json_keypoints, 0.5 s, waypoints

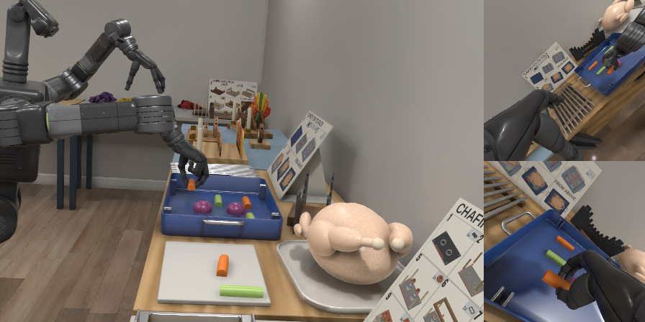R 525 -45 931, 0 0 -100, 96 -27 0, 16, tips 15 31 124, 24 62 125, 6 62 125, -10 43 56, -22 42 51. L 421 293 1182, 0 0 -100, -91 42 0, 96, tips 15 12 123, 21 -106 124, 4 -106 125, -13 -107 122, -28 -104 102. Base. Camera 113 -1554 1349, 35 91 -21, 94 -34 8
{"right": {"points": [525.0, -44.5, 1051.5, 507.7, -40.1, 931.5, 541.8, -49.8, 931.5], "thumb": [14.7, 31.2, 123.7], "index": [23.7, 61.6, 125.1], "middle": [5.9, 61.8, 124.7], "ring": [-9.8, 42.8, 56.1], "little": [-21.8, 42.0, 50.9]}, "left": {"points": [420.7, 292.7, 1302.2, 368.1, 317.0, 1182.2, 473.5, 268.4, 1182.3], "thumb": [15.1, 12.0, 123.1], "index": [21.1, -105.7, 124.2], "middle": [4.0, -106.2, 125.3], "ring": [-12.5, -106.9, 121.5], "little": [-28.1, -104.4, 102.2]}, "base": [0.0, 0.0, 0.000]}

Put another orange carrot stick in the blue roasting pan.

{"right": {"points": [525.8, -25.9, 1033.2, 515.9, -23.2, 913.2, 536.1, -28.9, 913.3], "thumb": [15.3, 43.3, 119.9], "index": [22.7, 55.6, 123.2], "middle": [5.4, 55.9, 122.9], "ring": [-9.9, 43.1, 56.1], "little": [-21.5, 42.0, 50.8]}, "left": {"points": [420.8, 292.0, 1302.9, 368.3, 316.3, 1182.9, 473.7, 267.8, 1182.9]}}
